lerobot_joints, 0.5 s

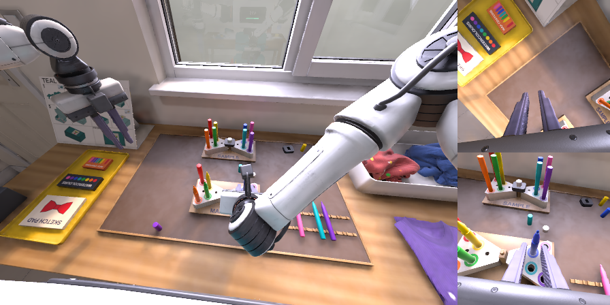R joints 106 -1 -127 127 -134 82 142, 410 -23 76, 69 0 -72, -1 -100 -1, 30. L joints 119 62 -113 97 104 -91 -88, 460 361 209, 0 0 -100, 87 -50 0, 21. Torso joints 320. Base. Camera 149 8 528, 68 6 -73, 9 -100 0
{"right_j1.pos": 105.9, "right_j2.pos": -1.0, "right_j3.pos": -127.5, "right_j4.pos": 126.8, "right_j5.pos": -134.3, "right_j6.pos": 81.5, "right_j7.pos": 141.5, "right_grip.pos": 23, "left_j1.pos": 119.1, "left_j2.pos": 62.0, "left_j3.pos": -113.0, "left_j4.pos": 96.9, "left_j5.pos": 103.6, "left_j6.pos": -91.2, "left_j7.pos": -87.7, "left_grip.pos": 16, "t1.pos": 319.6, "forward.pos": 0.0, "left.pos": 0.0, "turn_left.pos": 0.0}

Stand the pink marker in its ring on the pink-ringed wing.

{"right_j1.pos": 108.5, "right_j2.pos": -0.2, "right_j3.pos": -123.2, "right_j4.pos": 131.0, "right_j5.pos": -129.9, "right_j6.pos": 84.2, "right_j7.pos": 141.5, "right_grip.pos": 23, "left_j1.pos": 119.1, "left_j2.pos": 62.0, "left_j3.pos": -113.0, "left_j4.pos": 96.9, "left_j5.pos": 103.6, "left_j6.pos": -91.2, "left_j7.pos": -87.6, "left_grip.pos": 16, "t1.pos": 319.7, "forward.pos": -0.1, "left.pos": 0.0, "turn_left.pos": 0.0}
